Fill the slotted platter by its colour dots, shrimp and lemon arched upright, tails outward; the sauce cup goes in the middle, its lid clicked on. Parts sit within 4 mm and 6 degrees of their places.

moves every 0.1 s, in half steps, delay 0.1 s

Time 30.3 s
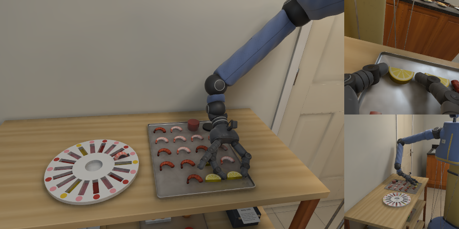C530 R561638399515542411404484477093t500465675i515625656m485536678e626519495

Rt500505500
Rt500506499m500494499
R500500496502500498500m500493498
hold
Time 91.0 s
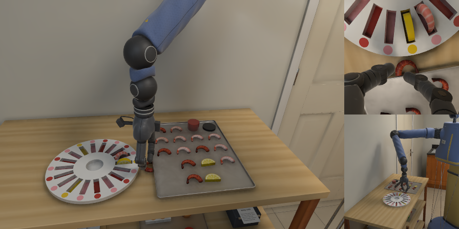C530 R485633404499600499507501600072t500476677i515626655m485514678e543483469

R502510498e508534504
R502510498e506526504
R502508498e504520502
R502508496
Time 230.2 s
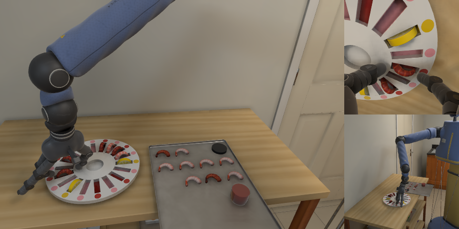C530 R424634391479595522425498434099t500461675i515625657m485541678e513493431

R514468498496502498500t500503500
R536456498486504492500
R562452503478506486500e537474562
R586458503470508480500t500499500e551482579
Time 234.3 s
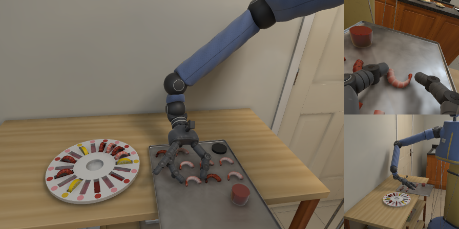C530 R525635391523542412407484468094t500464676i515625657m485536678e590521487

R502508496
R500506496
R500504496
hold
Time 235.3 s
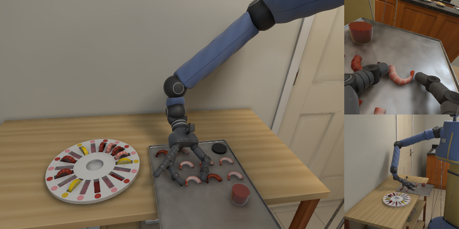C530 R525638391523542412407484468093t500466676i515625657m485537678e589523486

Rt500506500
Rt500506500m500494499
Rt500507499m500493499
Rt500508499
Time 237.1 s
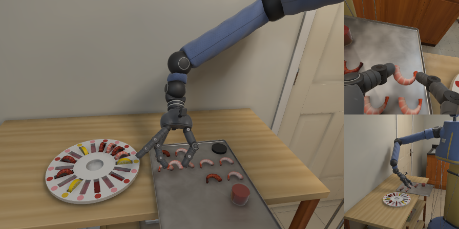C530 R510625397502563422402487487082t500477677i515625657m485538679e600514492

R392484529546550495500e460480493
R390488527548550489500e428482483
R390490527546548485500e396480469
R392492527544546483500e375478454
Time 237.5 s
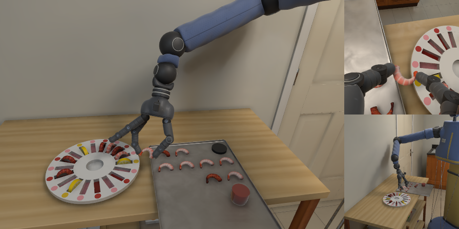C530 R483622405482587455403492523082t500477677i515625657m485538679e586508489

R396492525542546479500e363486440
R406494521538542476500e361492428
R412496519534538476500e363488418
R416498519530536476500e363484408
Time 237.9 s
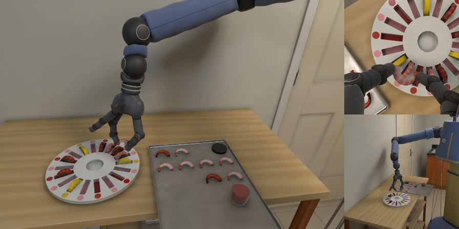C530 R462621413488598485414497552082t500477677i515625657m485538679e557505476

R424502519526532476500e373486402
R430508517522530476500e377492394
R434508515520528476500
R442510513518524478500
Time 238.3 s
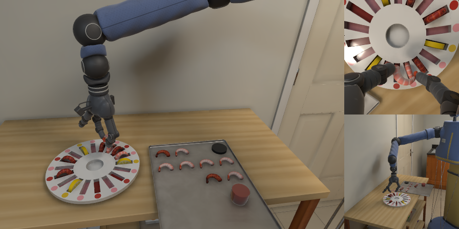C530 R447622417501600501427500568082t500477677i515625657m485538679e538503461

R452514509516520482500
R458516509512518484500
R462516510510518484500e420506371
R468516506510516486500e426502371
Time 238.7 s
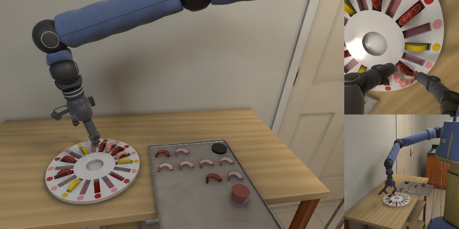C530 R435626421518598509441504581082t500477677i515625657m485538679e516504433

R474510504508510490500e441504383
R486504502506504496500e465508424
R496496500504502500500
hold
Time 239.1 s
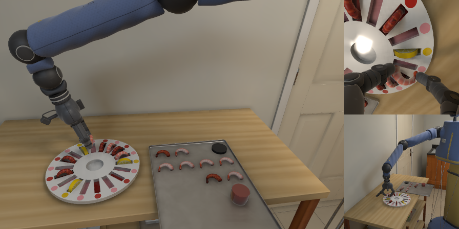C530 R430628423526596512447504585082t500477677i515625657m485538679e509503419

R504498498
hold
R504504496
R508512498e490512474
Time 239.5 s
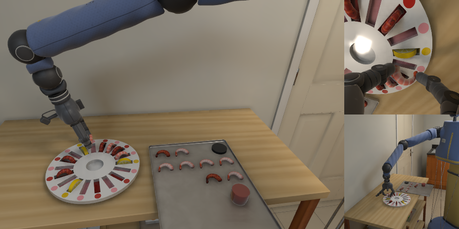C530 R430628423525596512447503585082t500477677i515625657m485538679e508503419

R510520500500500498500e488512470
R510522500e490516470
R510516500
R508506498502500500500
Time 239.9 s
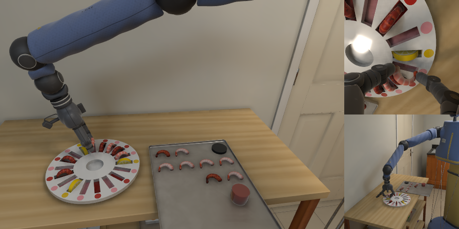C530 R431632423526596512447504585082t500477677i515625657m485538679e508504417

R506500498
hold
hold
hold
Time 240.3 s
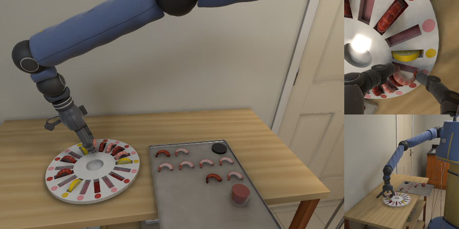C530 R432634424526596513447503585082t500477677i515625657m485538679e508505417

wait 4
R504496496500496500500
R504496496500492500500
R504496498500492500500
R502498498500494500500
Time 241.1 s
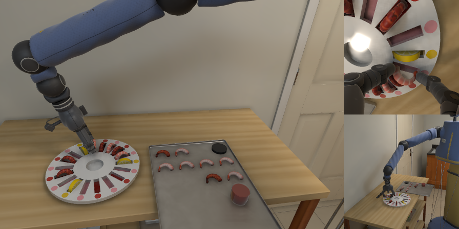C530 R432634424526596514444503583082t500477677i515625657m485538679e508504418

R502498496500496500500
hold
hold
hold
Rt500496499m500504500
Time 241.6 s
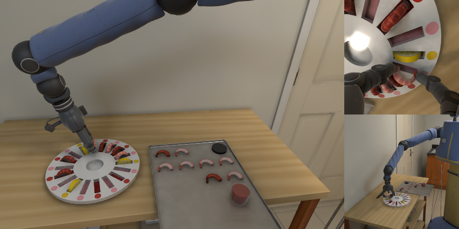C530 R432634423526596514442504581082t500477677i515625657m485538679e508504418

Rt500497499m500505500
Rt500497499m500506500
Rt500495500m500503500
Rt500493501m500500499
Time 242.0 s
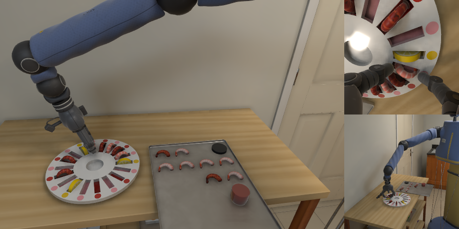C530 R432634424526596514442504582089t500473676i515625657m485544679e508504418

Rt500493501
Rt500494500
Rt500496500
hold
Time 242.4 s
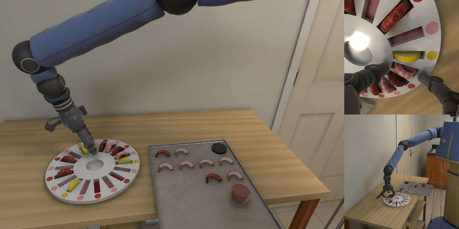C530 R432634424526596514442504582096t500465676i515625657m485542678e508504418

Rt500499500
Rt500500499
hold
R504494498
R508482496500498502500t500501500
R514470494498496504500e510474532
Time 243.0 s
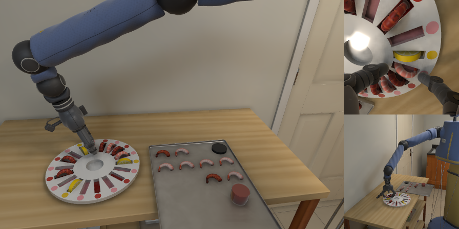C530 R432633423526596514442504581096t500465675i515625657m485542678e508504418

R528466494496492508500e527460568
R542468489492488512500e545462593
R550468489490486514500e555468599
R556472485488484516500
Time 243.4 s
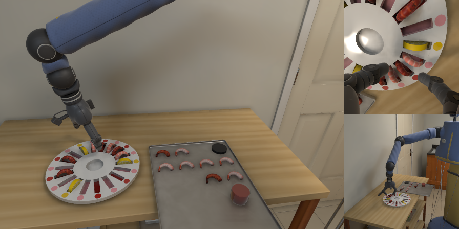C530 R440626422516598512435501576096t500466675i515625657m485542678e519493440

R566476481486482518500
R572480481484478520500
R576484481482476520500e599492603
R582488479480476522500e611498601
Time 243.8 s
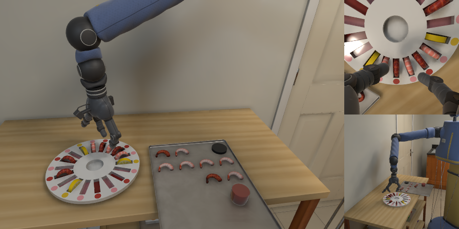C530 R452623418502600505425499566096t500466675i515625657m485542678e533489458

R588492479478474522500e619508598
R592494479474472522500e633516594
R596498477470470522500e641520588
R600500477468468522500
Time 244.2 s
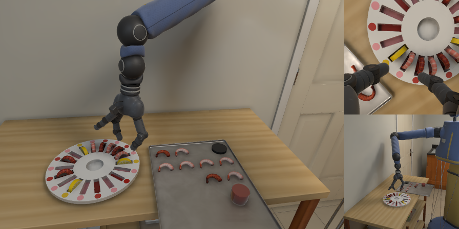C530 R473621413485598485412494548096t500466675i515625657m485542678e565490483

R606502475466466520500
R610500475464464520500e653530558
R614502473460464519500e645526546
R614502473458464515500e630524534
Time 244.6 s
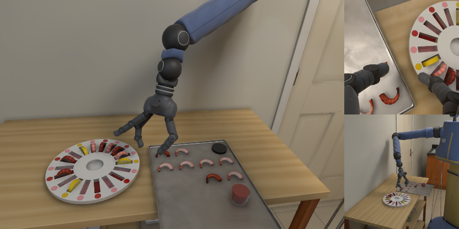C530 R493621407479590461405490528096t500466675i515625657m485542678e588494493

R614504473456462511500e608526521
R612506475456462509500e584524513
R612512475454462507500e558524505
R610520473456462503500e530530498
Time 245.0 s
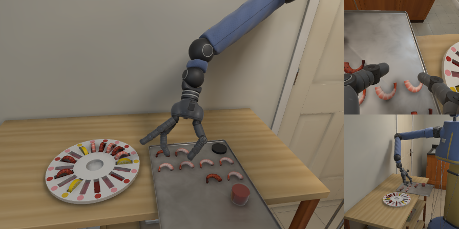C530 R521623400489568428401486502096t500466675i515625657m485542678e614500498

R606528473458464501500e502532494
R594534477462468500500
R574538481470474498500
R546534487480484496500
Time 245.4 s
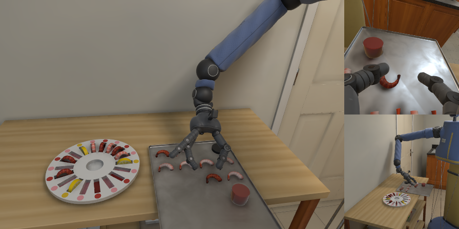C530 R540628395506548413403484485096t500466675i515625657m485542678e614505497

R524528492490492498500
R510518494
hold
R502500498
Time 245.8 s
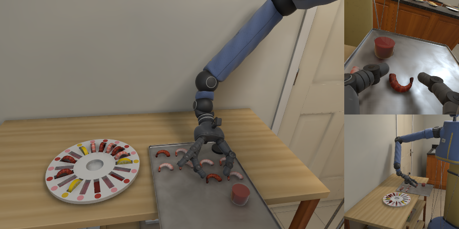C530 R544633394511542410403483481096t500466675i515625657m485542678e610510495

hold
R500498498
hold
hold
R498498498
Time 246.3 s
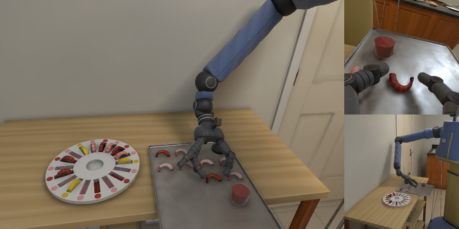C530 R544633394511542410403484481096t500466675i515625657m485542678e609510495

hold
hold
Rm500494500
hold
hold
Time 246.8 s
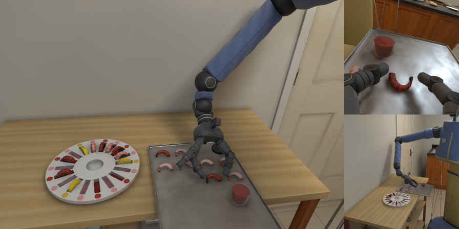C530 R544633394511542410403484481095t500466675i515625657m485542678e609510495

hold
hold
Rt500499500
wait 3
R498498498500496498500
R494500500500488498500
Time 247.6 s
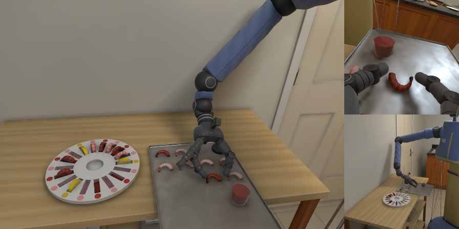C530 R544633394511542410403484481094t500465676i515625657m485537678e609510495

R490504500502486500500
R494508498
R500508496500496500500
R504508498
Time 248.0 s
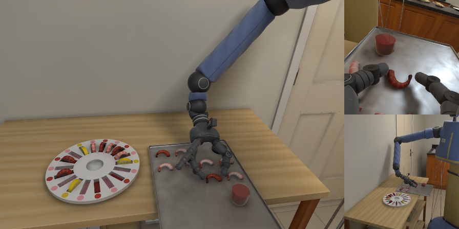C530 R543635395518542411405484474094t500465676i515625657m485537678e601511493

R502510498
R502510498
R500506498e490500496
R500504496
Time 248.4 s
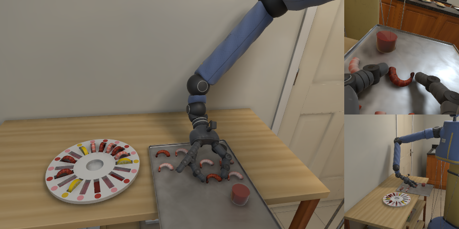C530 R543637395518542411405484473094t500465676i515625657m485537678e599512493

hold
hold
R500498498
hold
Rt500506500m500502500
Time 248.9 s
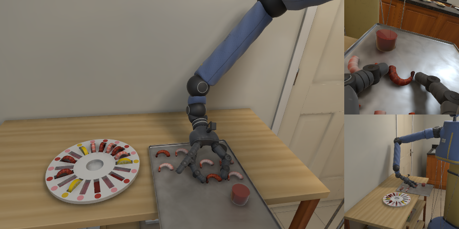C530 R543638395518542411405484473094t500465676i515625657m485537678e599512493

Rt500505501m500495500
Rt500505501
Rt500506500m500494500
Rt500508499m500493499
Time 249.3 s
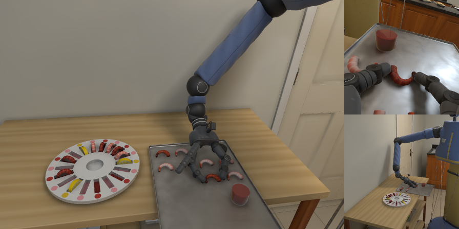C530 R543638395518542411405484473088t500470677i515625657m485536679e599512493

Rt500509498
Rt500509498
hold
Rt500509498
hold
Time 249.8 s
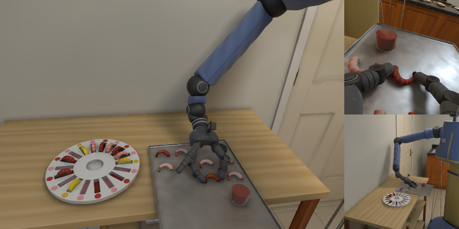C530 R543638395518542411405484473084t500475677i515625657m485537679e599512493

hold
R500494496t500508498m500493499
R498488496502500500500
R490470496506494502500
R474452494512484504500
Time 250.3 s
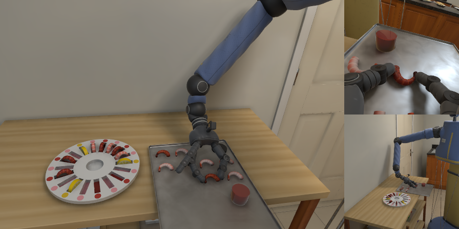C530 R542637395518543411405484473083t500476676i515625657m485538679e599511493

R442442487524468508500e414454483
R414442481536454514500e374460462
R394452477542442523500e349472442
R386464477544436529500e339482424
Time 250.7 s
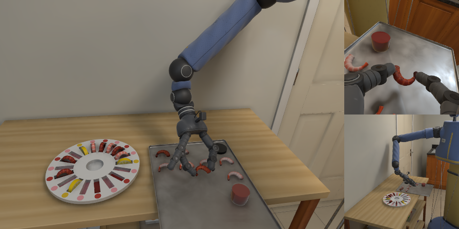C530 R531627393532558425414484451083t500477676i515624657m485538679e584503490

R388476475542434533500e339466414
R394484477538436534500
R392488477533436542500
R388490477531434548500
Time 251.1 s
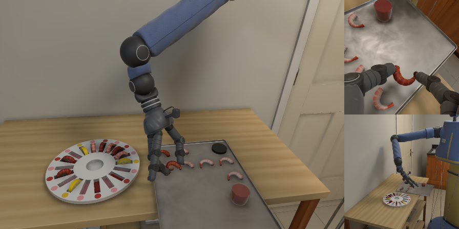C530 R508622391542583463449488415083t500477676i515624657m485539679e551495473

R388492479525434552500
R388492481517432554500
R388500483511432556500e478480478
R390510485505434558500
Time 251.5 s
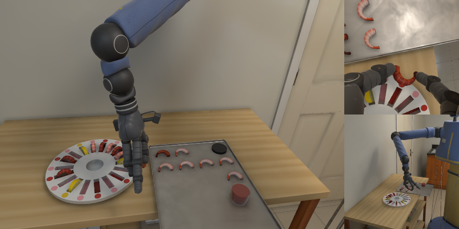C530 R483621387517598495499495400083t500477676i515624657m485539679e533483459

R398520487497440554500
R410528489493446548500e530526528
R436528491494460536500e528528524
R464520494496476522500
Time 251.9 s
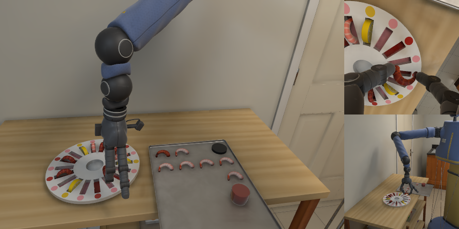C530 R460626385483598494543503410083t500477676i515624657m485539679e534485460

R484510496498490512500
hold
hold
hold
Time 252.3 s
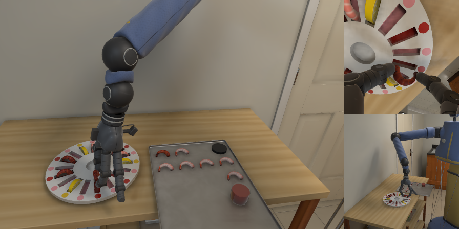C530 R454629384474596491552506415083t500477676i515624657m485539679e536488462

R500498498
R498502498500498500500
R496508498500492500500
R496514498498490500500
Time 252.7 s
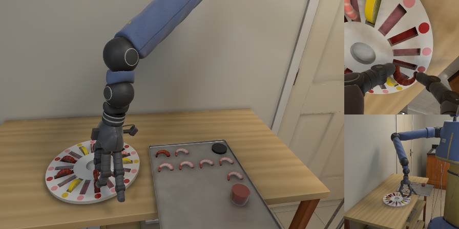C530 R454629385474596490553506415083t500477676i515624657m485539679e537488462

R494520498498488500500
R494520498500490502500
R496510496
R498502496500498500500
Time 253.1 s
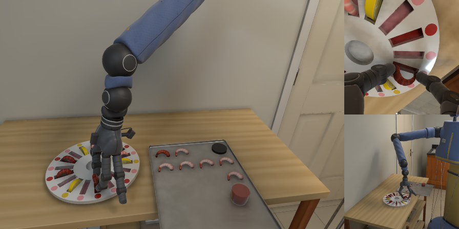C530 R453634384474596487559505420083t500477676i515624657m485539679e536491462

hold
R500498498
hold
hold
R502498498
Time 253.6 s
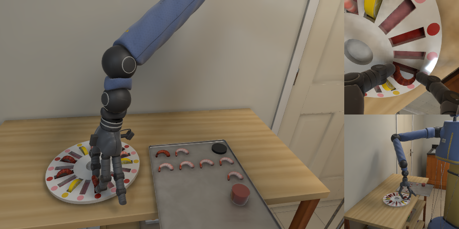C530 R452634384474596487560505420083t500477676i515624657m485539679e536491461

R504498500
hold
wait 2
Rt500496499m500504500
Rt500497499m500506500
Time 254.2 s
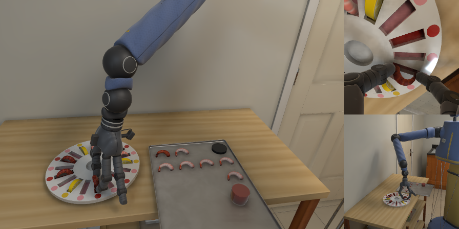C530 R453634385474596487560505420083t500477676i515624657m485539679e537491462

Rt500497499m500506500
Rt500494500m500502500
Rt500493501
Rt500493501m500499499
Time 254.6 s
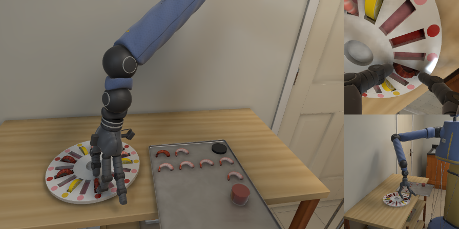C530 R453634385474596487560505420089t500472675i515624657m485544679e537491462

Rt500494500m500499499
hold
hold
Rt500500499
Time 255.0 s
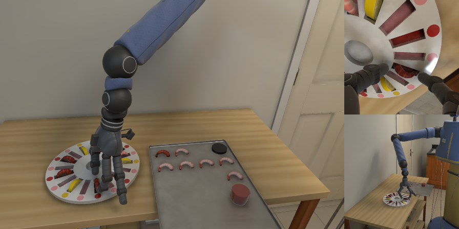C530 R453634385474596487560505420097t500464676i515624657m485543678e537491462

hold
Rt500501500
R502496498t500501500
R504484498502502498500
R512472498502506496500
R534458498504518488500e494470498
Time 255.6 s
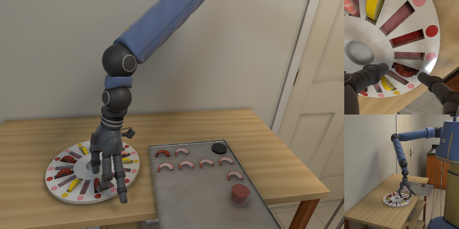C530 R453632385475596488559505419096t500465675i515624657m485543678e537490462

R560454503506530478500e488464492
R582458505508542468500e486470488
R598468507508552462500e484482486
R608480509507556456500
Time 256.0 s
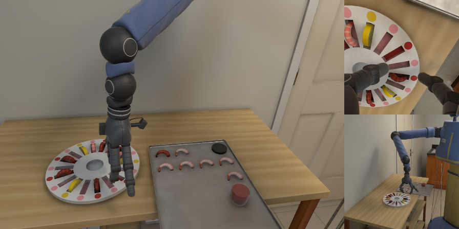C530 R467624386490599496538500407096t500465675i515624657m485543678e535483461

R608488511503558454500
R608494513497558454500
R612498515493558454500e536532530
R614500515489558456500e555538545
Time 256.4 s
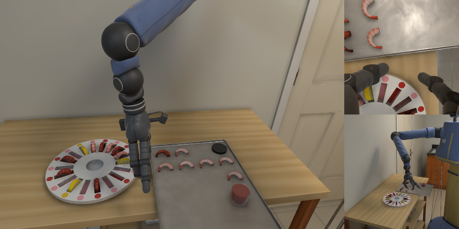C530 R491622389519598493495494400096t500465675i515624657m485543678e538485464

R612500515483556458500e575546557
R616504515479556458500e601552569
R614500517474558462500e619550574
R610502517472556466500e635542574
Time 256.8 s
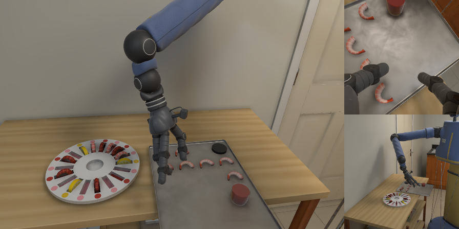C530 R519622392540584464447489416096t500465675i515624657m485543678e561496480

R604502515470552472500e643538568
R602508513468550476500e655544560
R600512513468548480500
R600518515466548484500
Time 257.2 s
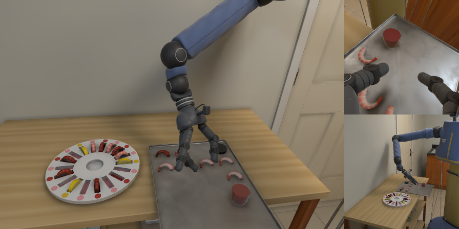C530 R537623395535569437421486440096t500465675i515624657m485543678e585502490

R600524513464550486500
R596530513466548488500
R576534511472538492500
R552536507482526496500
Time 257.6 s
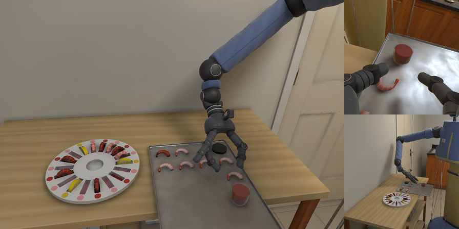C530 R557628397516548414405484474096t500465675i515624657m485543678e621511497

R524528500490514498500e530512498
R508518498e504506498
hold
R502500498
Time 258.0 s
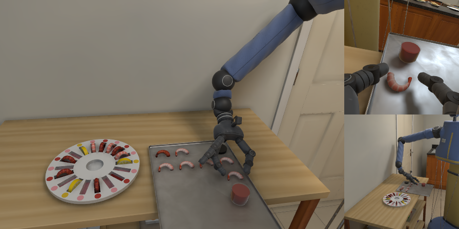C530 R562633397509542410403484483096t500465675i515624657m485543678e631514496

hold
hold
Rm500494500
hold
